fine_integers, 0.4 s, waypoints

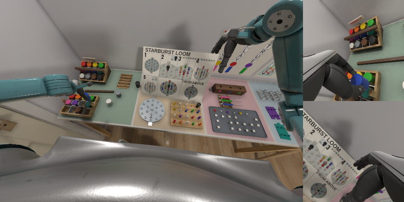R 495 -222 331, 0 0 -100, 100 0 0, 96, tips 15 -12 123, 21 106 124, 4 106 125. L 382 417 130, 0 0 -100, -71 -70 0, 17, tips 15 -25 124, 15 -68 125, 6 -45 64. Base. Camera 115 8 605, 49 6 -87, 11 -99 0
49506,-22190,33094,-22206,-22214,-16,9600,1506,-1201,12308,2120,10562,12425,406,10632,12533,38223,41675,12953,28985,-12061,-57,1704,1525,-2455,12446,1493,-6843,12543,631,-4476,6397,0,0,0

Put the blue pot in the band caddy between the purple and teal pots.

49478,-22175,33127,-22212,-22216,-4,9600,1500,-1198,12309,2123,10560,12426,403,10630,12534,36885,47580,10388,29011,-12046,-64,163,1561,-3102,12246,1635,-6106,12357,631,-4479,6387,-3,6,0
